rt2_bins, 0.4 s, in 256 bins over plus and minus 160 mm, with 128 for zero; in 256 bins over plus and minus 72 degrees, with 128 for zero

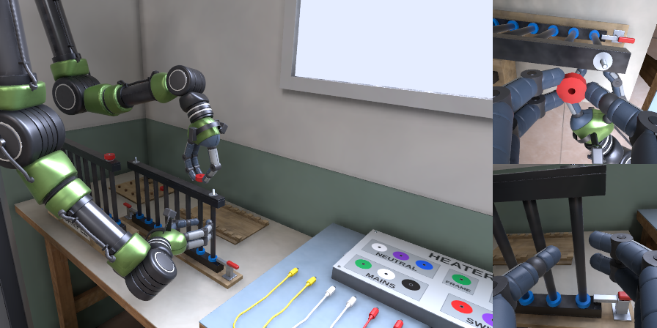R 415 -144 163, 81 58 -7, 58 -81 1, 26, tips 0 -22 145, 12 21 146, -12 21 146. L 428 -103 282, -5 6 -100, 49 -87 -7, 16, tips 0 16 144, 12 -18 145, -12 -16 146. Base. Camera 233 -933 619, 34 88 -34, 94 -34 3

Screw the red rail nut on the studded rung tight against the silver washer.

0 139 133 132 130 126 128 202 128 128 128 128 128 128 128 128 128 133 117 121 126 126 130 253 128 131 130 128 127 129 128 127 129 128 128 128
